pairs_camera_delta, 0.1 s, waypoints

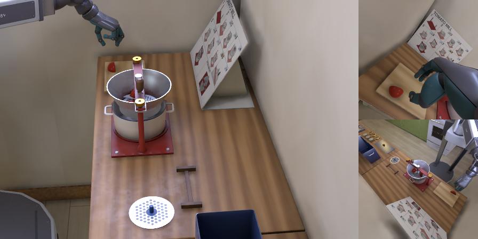R -262 -293 2139, 0 80 59, 100 -6 7, 36, tips 15 22 122, 24 73 123, 6 73 123, -9 32 78, -18 32 70. Base. Camera 1142, 0 -81 -58

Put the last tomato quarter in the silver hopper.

position x=-7 y=+38 z=+43 rotation rx=-0.9 ry=-9.1 rz=-6.2 grip=-1 thumb thumb_x=+0 thumb_y=+1 thumb_z=+0 index index_x=+0 index_y=+1 index_z=+0 middle middle_x=+0 middle_y=+0 middle_z=+0 ring ring_x=+0 ring_y=+0 ring_z=+0 little little_x=+1 little_y=+0 little_z=+0 | base forward=+0 left=+1 turn_left=+0.0
